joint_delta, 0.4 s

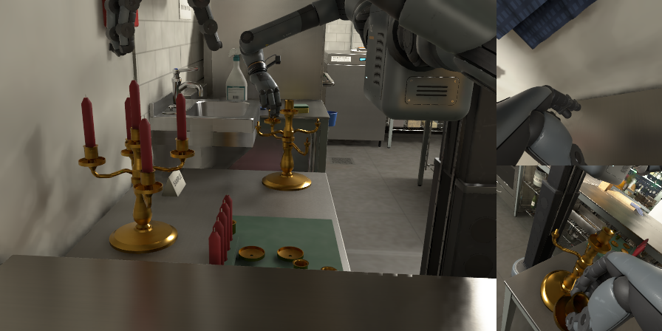R joints 64 105 -83 101 137 -86 -107, 362 -456 1004, -14 -6 -99, -34 94 -1, 20, tips 16 27 123, 25 64 125, 6 65 124, -13 40 59. L joints -6 85 36 120 68 -99 54, 461 489 1261, 0 0 -100, -82 -58 0, 96, tips 17 13 122, 29 -106 123, 6 -107 125, -18 -107 121. Torso joints 725. Base. Camera 321 1035 1280, 8 -95 -30, -100 -8 1

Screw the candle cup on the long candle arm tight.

R452636485573627761756485t503516496i499492497m500494498r500501499
